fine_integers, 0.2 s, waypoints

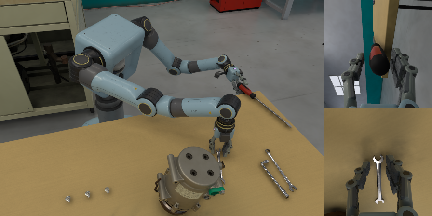R 734 -230 14, 0 0 -100, 91 41 0, 33. L 713 226 15, 71 -69 -10, -7 7 -100, 54. Camera 851 -938 824, -35 67 -65, 88 47 1
73360,-23026,1396,17093,26347,-66,3322,71262,22632,1519,-7815,18439,-16755,5383

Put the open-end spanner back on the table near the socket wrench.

73202,-22665,1131,17113,26373,-94,3322,71025,22817,1517,-7806,18434,-16765,5384
